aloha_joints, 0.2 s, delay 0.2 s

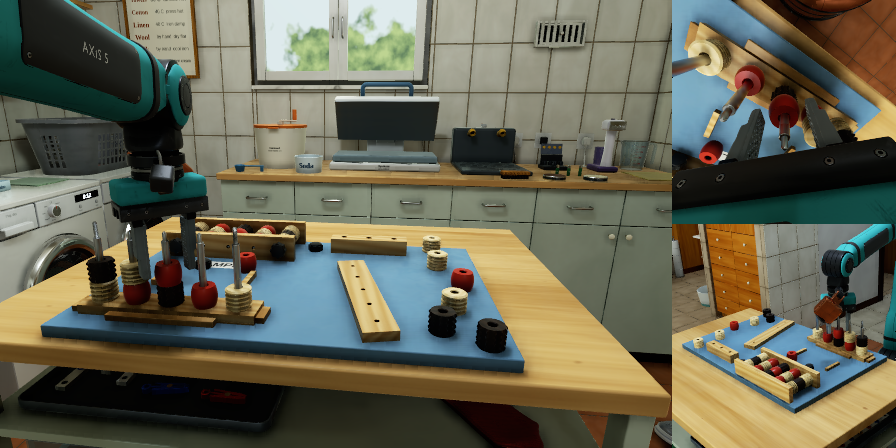R joints -6 -15 113 0 82 -36, 498 45 970, 0 0 -100, -67 74 0, 49. Camera -37 -218 1180, 96 6 -26, 6 -100 0
[-0.101, -0.266, 1.975, 0.003, 1.426, -0.632, 0.45]

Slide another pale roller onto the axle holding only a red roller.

[-0.101, -0.267, 1.948, 0.003, 1.454, -0.628, 0.45]
